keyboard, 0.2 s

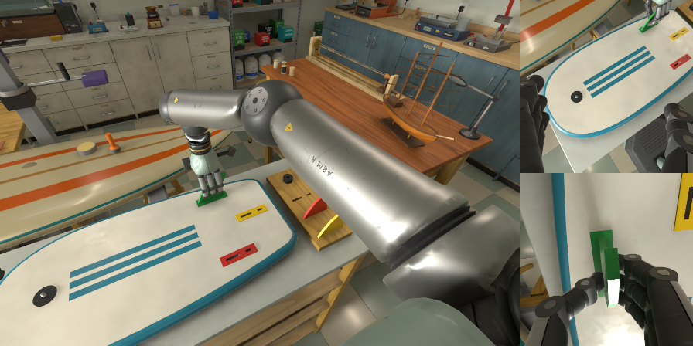R -153 574 531, 6 99 -10, 45 -11 -89, 0, tips 0 -9 145, 23 9 147, 0 9 147, -23 9 147. L -395 284 140, 6 78 63, 98 5 -17, 126, tips 0 76 145, 23 -74 147, 0 -74 147, -23 -74 147. Base. Head -27 43. Camera 654, 0 69 73, 100 0 0

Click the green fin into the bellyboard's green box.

R> f6 s1 x1 L> s1
